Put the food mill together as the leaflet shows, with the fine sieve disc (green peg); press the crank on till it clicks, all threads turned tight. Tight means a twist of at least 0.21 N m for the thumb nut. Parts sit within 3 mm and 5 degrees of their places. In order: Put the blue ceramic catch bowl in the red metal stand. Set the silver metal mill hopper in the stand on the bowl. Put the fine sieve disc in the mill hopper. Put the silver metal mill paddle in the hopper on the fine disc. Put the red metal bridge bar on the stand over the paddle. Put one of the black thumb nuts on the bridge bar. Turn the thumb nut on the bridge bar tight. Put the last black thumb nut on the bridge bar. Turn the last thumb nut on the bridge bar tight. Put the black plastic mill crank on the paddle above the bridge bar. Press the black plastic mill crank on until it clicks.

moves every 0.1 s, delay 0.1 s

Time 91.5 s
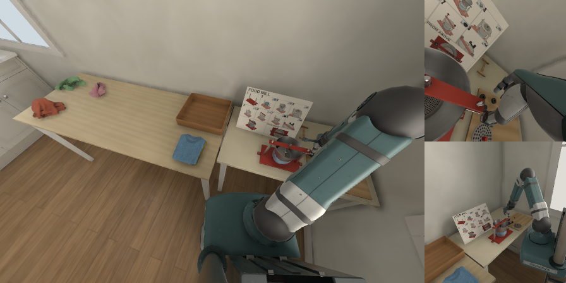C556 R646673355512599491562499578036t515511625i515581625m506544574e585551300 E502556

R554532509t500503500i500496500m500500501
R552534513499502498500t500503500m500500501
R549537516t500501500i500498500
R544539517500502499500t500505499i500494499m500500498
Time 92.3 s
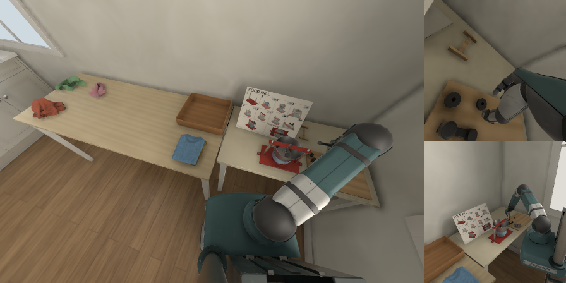C556 R684701364512599488567501574026t515518624i515574625m506544573e609587311 E502556

hold
R499500501
R500502501500500500500
R501509500
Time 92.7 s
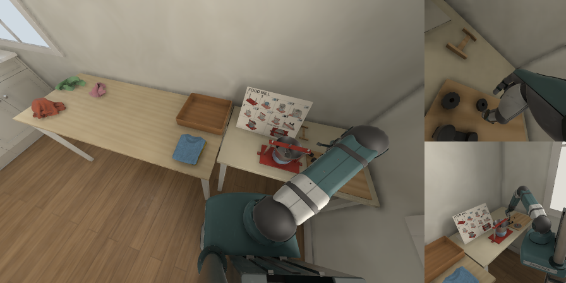C556 R685703365513598488567500574028t515517624i515577625m506544574e610589311 E502556

R501515499
R501517499
R501516499
R501514499
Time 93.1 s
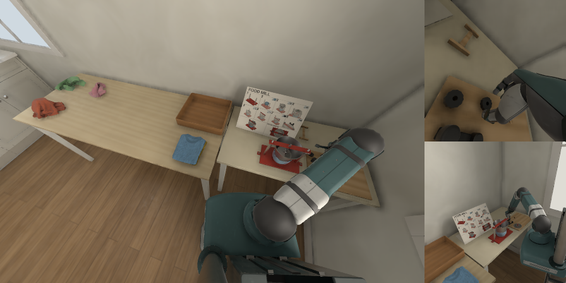C556 R686708364513598488567500574028t515517624i515577625m506544574e611593312 E502556

R501511499
R500507499
hold
Rt500512500i500489500
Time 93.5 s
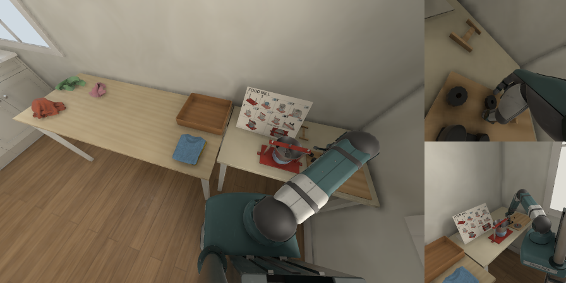C556 R686712364513598488567500574028t515517624i515577625m506544574e612596312 E502556

hold
Rt500512500i500488500
Rt501503499i501497499
Rt501508498i501492498m500500498
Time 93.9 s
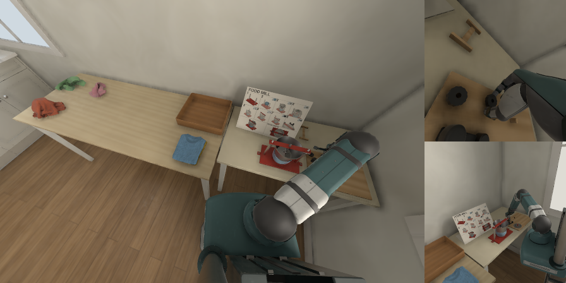C556 R686712364513598488567500574016t514525625i515568626m506544574e612596312 E502556

Rt502513497i502488497m500500497
Rt502514497i502488497m500500497
Rm500500497
Rm500500497
